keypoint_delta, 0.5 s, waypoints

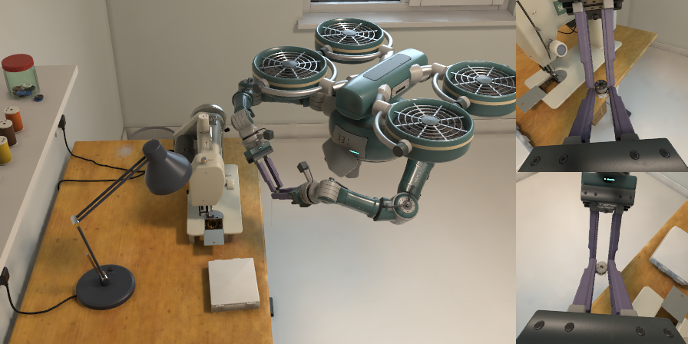R 57 1228 1604, 46 74 -49, -73 0 -68, 19. L 67 1251 1594, -58 52 62, 73 0 68, 23. Camera 1396, 0 59 81, 100 0 0

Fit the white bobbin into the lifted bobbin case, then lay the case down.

R501503500486500488513500513 L500500500484500484517500515
